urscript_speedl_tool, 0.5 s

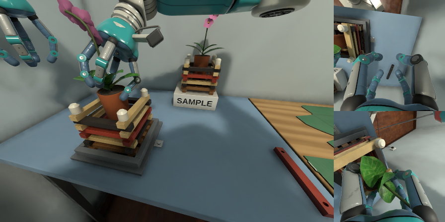R -131 77 209, -36 74 -57, -87 -48 -7, 45, tips 0 -46 123, 6 0 116, 0 13 120, -45 0 123. L -304 37 275, 0 100 0, -78 0 -62, 44, tips 0 29 124, 28 0 123, 0 -28 123, -28 0 123. Base. Head -27 33. Camera 243, 0 54 84, 100 0 0

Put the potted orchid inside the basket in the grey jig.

speedl(in_tool([-0.010, -0.011, 0.015, 0.00, 0.00, 0.00]), a=5) # right
rq_move(194) # right
set_thumb([0.000, 0.000, 0.000]) # right
set_index([0.000, 0.000, 0.000]) # right
set_middle([0.000, -0.002, 0.000]) # right
set_ring([0.000, 0.000, 0.000]) # right
speedl(in_tool([0.000, 0.000, 0.000, 0.00, 0.00, 0.00]), a=5) # left
rq_move(166) # left
set_thumb([0.000, 0.000, 0.000]) # left
set_index([0.000, 0.000, 0.000]) # left
set_middle([0.000, 0.000, 0.000]) # left
set_ring([0.000, 0.000, 0.000]) # left
set_base([0.000, 0.000, 0.000])
set_head([0.00, 0.00])
